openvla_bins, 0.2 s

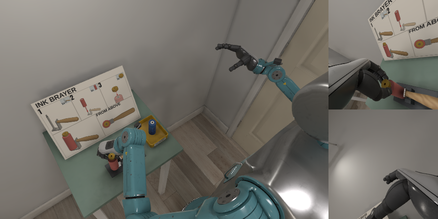R 248 -210 876, -94 21 -28, -31 -87 39, 96, tips 15 -12 123, 21 106 124, 4 106 125. L -220 194 906, -6 60 80, 100 9 0, 20, tips 15 -29 124, 24 -63 125, 7 -65 125. Base. Camera 976, 6 -60 -80

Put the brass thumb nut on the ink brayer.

128 128 128 128 128 128 255 128 128 128 128 128 128 128 128 128 129 128 128 123 178 196 14 128 126 128 128 128 128 128 129 128 128 128 128
